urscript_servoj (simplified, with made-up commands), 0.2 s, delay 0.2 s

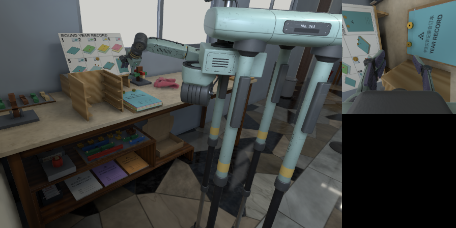R joints 106 99 -75 113 70 -78 147, 617 -447 202, 42 -48 -77, -53 56 -64, 70. Torso joints 620. Base. Camera 300 802 521, 3 -91 -42, -100 -6 6
servoj([1.8558, 1.7227, -1.3168, 1.9716, 1.2256, -1.3619, 2.5630])
rq_move(107)
set_torso([0.620])
set_base([0.000, 0.000, 0.0000])

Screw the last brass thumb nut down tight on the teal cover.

halt
